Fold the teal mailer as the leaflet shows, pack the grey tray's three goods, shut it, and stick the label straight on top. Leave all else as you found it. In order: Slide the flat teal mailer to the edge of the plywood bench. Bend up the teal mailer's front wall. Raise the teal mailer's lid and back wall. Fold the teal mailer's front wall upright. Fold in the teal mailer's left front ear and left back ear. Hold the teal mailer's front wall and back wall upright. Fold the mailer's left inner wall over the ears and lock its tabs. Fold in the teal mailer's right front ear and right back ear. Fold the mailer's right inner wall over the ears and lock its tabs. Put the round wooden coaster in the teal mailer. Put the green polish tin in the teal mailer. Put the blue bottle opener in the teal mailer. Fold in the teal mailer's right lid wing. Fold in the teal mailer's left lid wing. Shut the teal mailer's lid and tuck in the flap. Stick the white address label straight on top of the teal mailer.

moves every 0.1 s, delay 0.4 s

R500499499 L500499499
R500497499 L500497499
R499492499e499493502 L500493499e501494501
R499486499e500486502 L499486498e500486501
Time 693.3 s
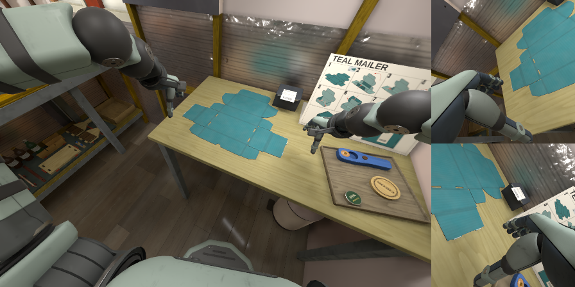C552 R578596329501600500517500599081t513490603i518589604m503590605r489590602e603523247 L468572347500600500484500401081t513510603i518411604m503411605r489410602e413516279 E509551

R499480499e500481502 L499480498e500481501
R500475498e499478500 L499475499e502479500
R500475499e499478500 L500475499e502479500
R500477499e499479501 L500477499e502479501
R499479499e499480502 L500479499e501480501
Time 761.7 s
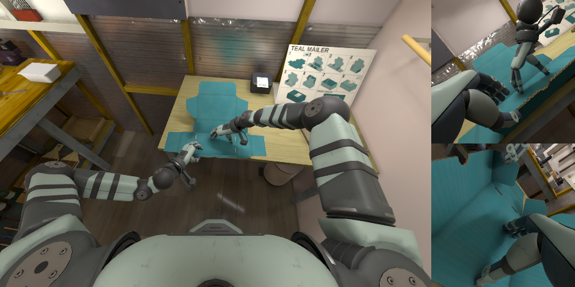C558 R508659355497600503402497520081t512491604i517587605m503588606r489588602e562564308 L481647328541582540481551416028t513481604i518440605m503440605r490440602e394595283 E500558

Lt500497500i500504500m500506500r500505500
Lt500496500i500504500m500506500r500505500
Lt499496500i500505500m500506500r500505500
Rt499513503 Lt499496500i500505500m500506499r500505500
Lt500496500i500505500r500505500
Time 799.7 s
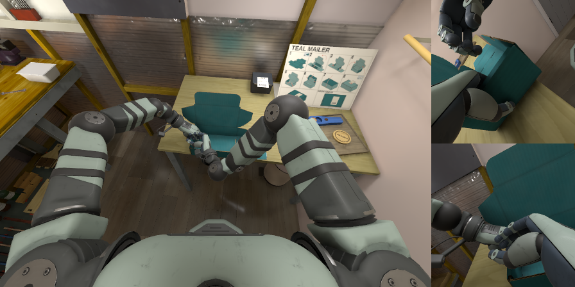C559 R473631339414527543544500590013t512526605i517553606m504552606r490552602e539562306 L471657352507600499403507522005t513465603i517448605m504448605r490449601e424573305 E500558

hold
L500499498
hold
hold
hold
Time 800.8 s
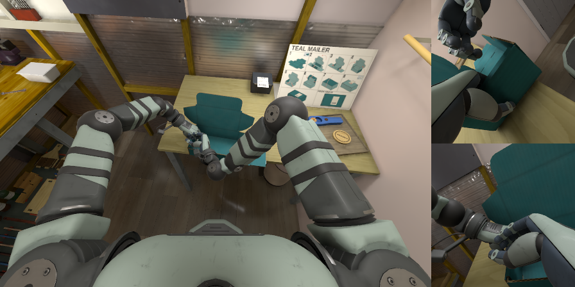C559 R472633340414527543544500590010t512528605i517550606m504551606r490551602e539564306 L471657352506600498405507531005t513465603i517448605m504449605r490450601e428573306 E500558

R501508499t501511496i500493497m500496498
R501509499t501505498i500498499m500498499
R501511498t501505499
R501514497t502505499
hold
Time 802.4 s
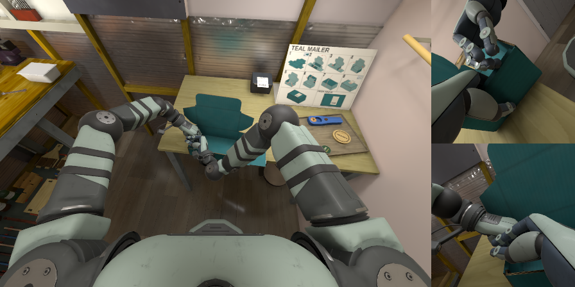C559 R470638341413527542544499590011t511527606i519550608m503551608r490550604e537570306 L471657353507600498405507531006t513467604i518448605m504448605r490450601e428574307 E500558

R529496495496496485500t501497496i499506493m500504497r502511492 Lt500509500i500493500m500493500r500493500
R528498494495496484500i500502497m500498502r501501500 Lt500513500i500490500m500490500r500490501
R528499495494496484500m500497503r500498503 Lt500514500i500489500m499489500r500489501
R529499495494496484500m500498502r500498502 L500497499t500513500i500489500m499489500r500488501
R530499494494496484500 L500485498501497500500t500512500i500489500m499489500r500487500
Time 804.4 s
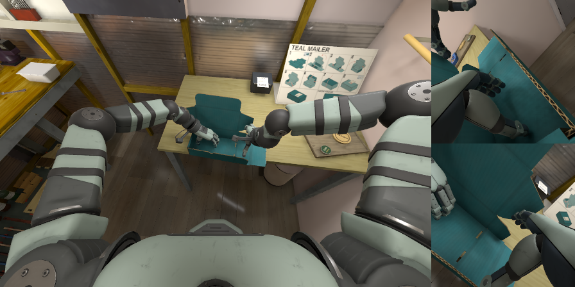C559 R534636335485599493520510597081t513469589i518610590m504611591r490611587e587545294 L488657345499600500401499512070t512502605i518419606m503419605r490418602e426572306 E500558

R505517509497500500500 Lm499497501
R501506504
L497512498m499496502
Lt500497501m498495502
hold
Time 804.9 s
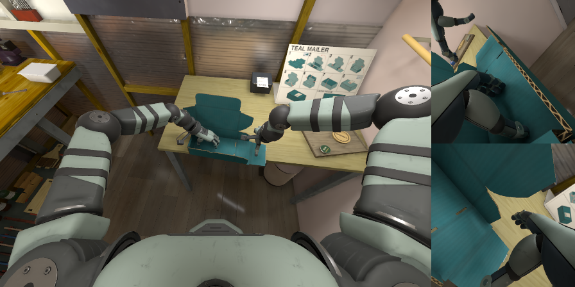C558 R545646339496598482518518597081t513469589i518610590m504611591r490611587e587549297 L489659347500600501401500512070t513504604i518420606m504422604r490418602e427574308 E500558

Lm498494502
R499500502 Lt500496500
R498501502 Lm498493502
Lm497493502
R500500501 Lt499496501m497492502
hold
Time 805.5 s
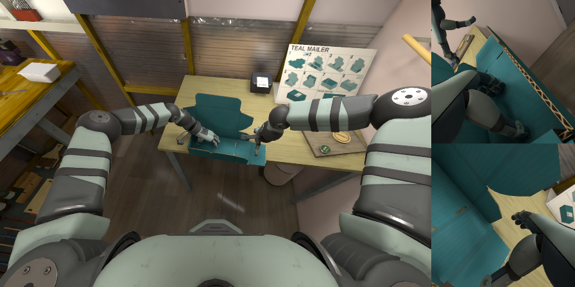C558 R545646340496598482518519597081t513469589i518610590m504611591r490612587e586550297 L489659347501600501401500512070t513504605i518419606m504422605r490418602e427574308 E500558

Lt499496500m497492501
R497500502
R487500502500501500500 Lm497491501
R479501502
R477501500500501500500 L499513498499500501500t500496501
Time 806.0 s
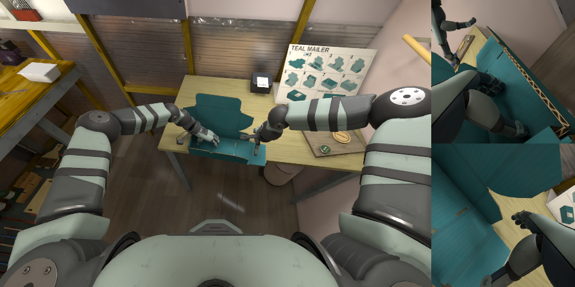C558 R545646340496598482518518597081t513469589i518610590m504611591r490612587e586550298 L489659347501600501401501512070t513502605i518419606m504421605r490418602e427574308 E500558

R479501496500502500500e483503508
R486501490 L499514498m497492501
R492502487502500500500
R496506490508500499500 Lt499495501
R498509495513500497500
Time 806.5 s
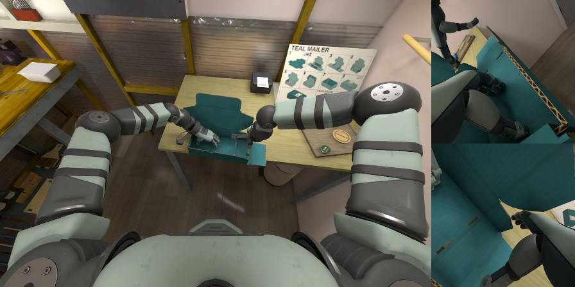C558 R536646340496598482520518596081t513469589i518610590m504611591r490612587e579550301 L489659347502600501401501512071t513502604i518419606m503419606r490418602e427574308 E500558

R498510498515500497500 Lt498495501m498493500
R498509499513500497500i501498502
R499506500508500498500
Ri502498502 Lt498495501
hold
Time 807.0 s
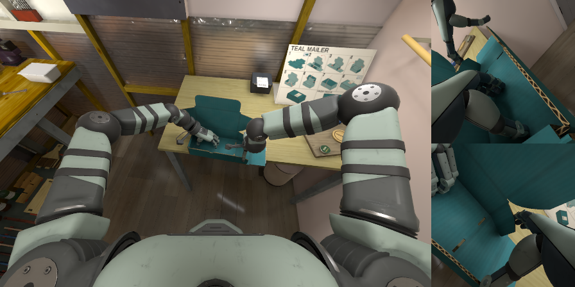C558 R532650336499600499522501598081t513469589i517611588m504611591r490612587e572553304 L489659347501600501401501512071t513503604i518419606m503419606r490418602e427574308 E500558

Rt502500501i502497502 Lt499496501m499494501r500499500
R501506501500500500500t502502503i501498501m500497502r500497502 Lt500495500i500502500m500499500r500501500
R503504503498499500500t501506506m500494505r500494505 Lt500491501i500504501m501502501
R504502505497499500500t501507506i500499501m500491507r500491507 Lt500485501i500507501m501504500
R503502505498500500500t500499499m500490508r500489508 L497515498t500486501i500505500
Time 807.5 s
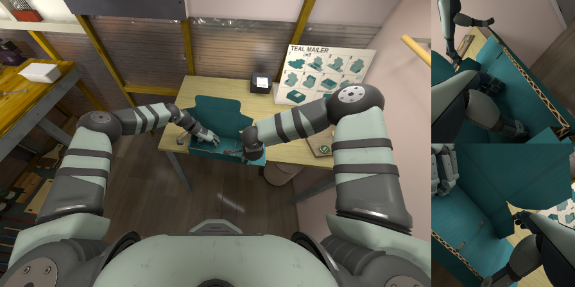C558 R532649337500600505522495598081t511469588i518611589m504611591r490612587e569554306 L489659348501600501401501512071t513503605i518419606m502419605r490418602e427574308 E500558

R503502505m500489508r500489508 Lt499488501i499504500
R502502505t499505502i500496502m500501498r499500500 Lt499490501i499503500m500502501
R502502505t499508505i500497502m500505495 Lt499492501i499502500
R502501506i500496503m500502497r500503498 Lt499493501i499501500m500501501
R502501506t500503503 Lt499494501
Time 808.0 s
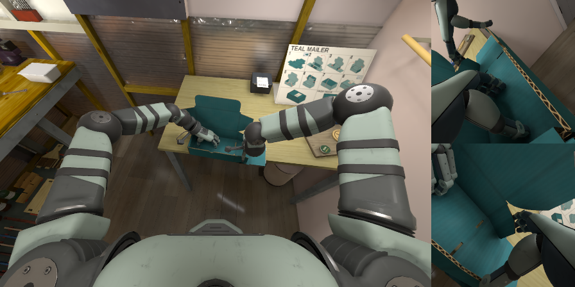C558 R533649338499600501521499598081t513470590i518610590m503602599r490600596e572553304 L489659347501600501401501512071t514504604i518421606m504420605r490419602e427574308 E500558

R500501504t500503502 Lt499495501i499500500
Lt499496501m500500501
R498501502t500503502i500499501m500499501r500499500 Li500499500
R497501502t501503502
R497501502 Lt499496500
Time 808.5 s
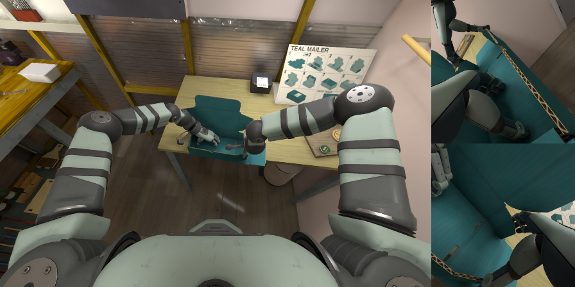C558 R533650340499600501521499598081t512474593i517606593m503602597r490601596e572553304 L489659348501600501401501512071t514504604i518421605m503420604r490419602e427574308 E500558

R496501502t502502502i500498501m500499501r500499501
R494501501 Lt499497500
R493501501t502502502
R491501502t503503502i501498502m500498501r500499501
R487501503i501497502r500498501
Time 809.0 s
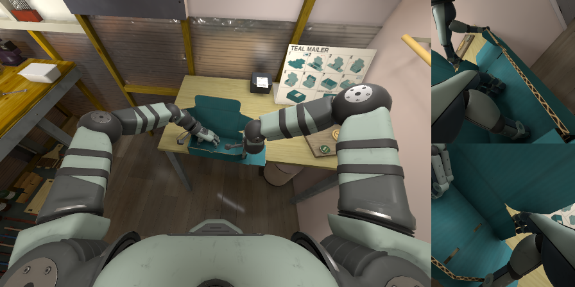C558 R532650340500600501521499598081t511476594i517605593m503601598r490600596e571553305 L489659347501600501401501512071t514504604i518421605m504420604r490419602e427574308 E500558

R483501504t503503502i501496503m500497502r500498501e486505504
R479501505t503503502i502496503r500498502e485506504
R475501505r500498501
R472501504t504503502i505497502
R474501503t505503502m501499500
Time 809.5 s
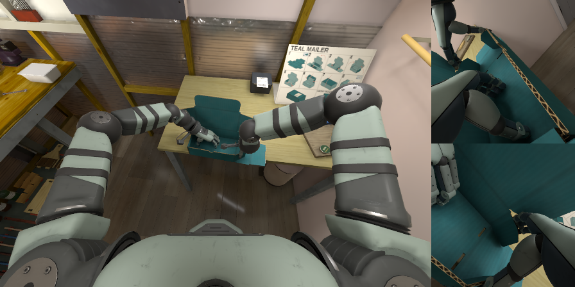C558 R528650341500600501522499598081t509478596i514603594m503598600r490598598e566554306 L488659348501600501401501512071t514505604i518421605m504420604r490419602e426574308 E500558

R477501502t506503502i505496502 L498514496499500502500
R483501501t507505503i505494504m501497502r500500501
R488502500t508506503m501497502r500498501
R491502500t508507503i505494504m501497502
Rt508508503i505493504m501496501r500497501
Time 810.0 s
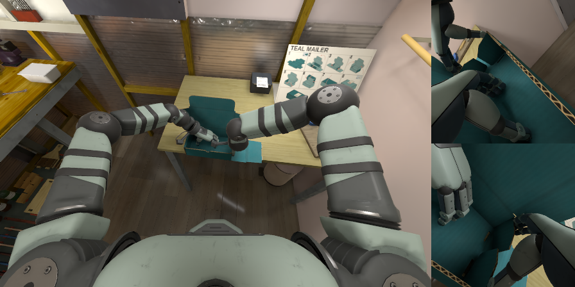C558 R519649344500600502522499597081t504483598i512601595m502596601r490596599e558556307 L488659348501600501401501512071t513506604i518421605m504424604r490419602e426574308 E500558

R494503499499499500500t507508503i504493504m501496501r500498502
R495503499t507508503i504492504m501496501r500498502
Rt506508503i504491505m501496502r500498501
Rt505508502i504491504m501496501r500497501
Rt504509502i504489505m501494502r500497501
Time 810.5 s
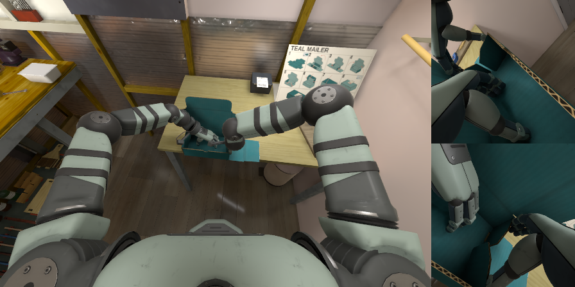C558 R517649344500600502522498598081t507491601i513598598m502591603r490593600e557556308 L488660348501600501401501512072t513506604i518420605m504424604r490419602e426574308 E500558

Rt503510502i503490504m501494502r500495500
Rt503509501i502492503m500495501
Rt503519500i501483503m500486499r499494500
Rt503517499i501485502m500487499r499493500
Rt502515497i501486500m500488498r500490500
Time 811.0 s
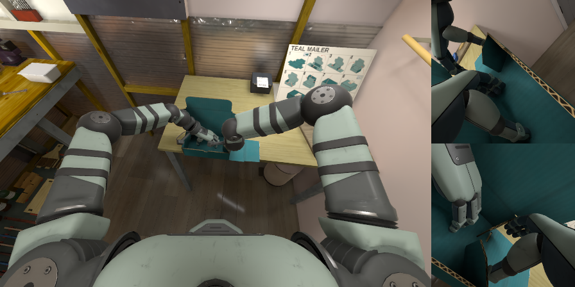C558 R517650344500600501521499598067t510505605i516585604m504584606r490588602e557556307 L489659347501600501401501512072t513506604i518420605m504423604r490419602e427574308 E500558

Rt502514495i501486497m500493499r500492500
Rt501506498i501492498m500497500
Rt500493501i500501500m500502501
Rt499481503i500510501m500506501
Rt499481502i500510500
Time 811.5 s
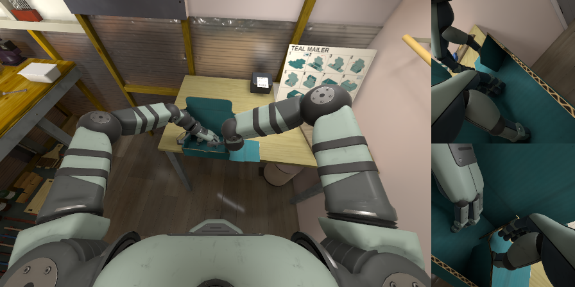C558 R517650343500600501521499598029t513526604i517566606m504568604r489577602e557556307 L489659347501600501401501512072t513506604i518420605m504423604r490419602e427574307 E500558

Rt500487501i501507500
hold
Rt501496500
Rt501496500i500502500m500501500
Ri500503500
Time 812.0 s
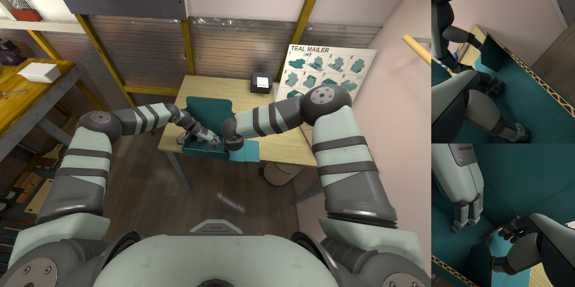C558 R517650343500600501521499598043t512514604i517568605m504572605r489575602e557556307 L489659347501600501401501512072t513506604i518420605m504423604r490419602e427574307 E500558

Rt501496500
hold
hold
Rt501497500
R501500501
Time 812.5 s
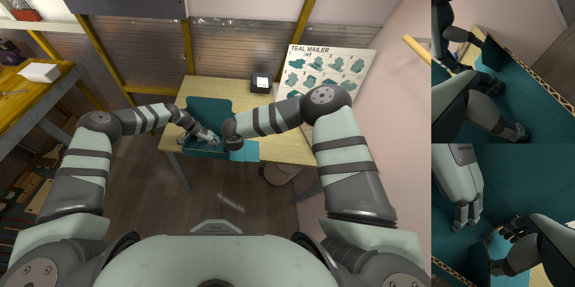C558 R517650343500600501521499598049t512510604i517571605m504573605r489575602e557556307 L489659347501600501401501512072t513506604i518420605m504423604r490419602e427574307 E500558

R511500501500498500500
R523499501500496500500r500499500
R530499501500495500500
R531500503500495500500t500499500r500499500
R527503511495494499500
R523506519490494497500 L498513496
